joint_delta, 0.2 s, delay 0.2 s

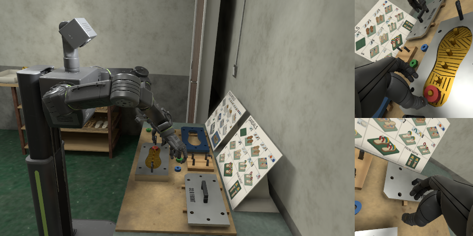R joints 113 26 -134 108 64 -67 121, 538 -154 130, -2 0 -100, 85 -52 -2, 38, tips 12 14 104, 20 65 106, 5 65 105, -8 34 55, -18 33 50. L joints 89 46 -115 125 34 -50 71, 447 85 86, 3 -1 -100, -85 53 -3, 42, tips 13 -9 105, 20 -64 105, 6 -63 105, -9 -34 55, -18 -32 50. Torso joints 748. Base. Camera 482 -1165 714, 4 93 -36, 100 -2 6

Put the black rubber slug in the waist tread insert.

R498499499500498501502501t500500500i500500500m500500500r500500500l500500500 L519390523241649551448495t500495499i500499500m499499500r500500499l500500500 T502 B500500500
